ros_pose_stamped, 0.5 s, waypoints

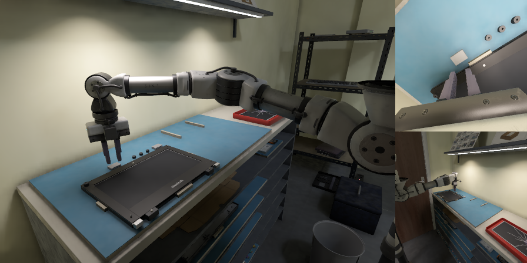R 887 139 61, 0 0 -100, -47 -88 0, 21. Base. Camera 345 513 376, 49 -79 -36, -85 -52 -2
pose: {position: {x: 0.8875, y: 0.1394, z: 0.0606}, orientation: {x: 0.971, y: -0.240, z: 0.000, w: 0.000}}
gripper: {position: 0.0211}
base: {forward: 0.0000, left: 0.0000, turn_left: 0.000}

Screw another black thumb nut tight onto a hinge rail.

pose: {position: {x: 0.8950, y: 0.0661, z: 0.0605}, orientation: {x: 0.944, y: 0.331, z: 0.000, w: 0.000}}
base: {forward: 0.0000, left: -0.0001, turn_left: 0.000}
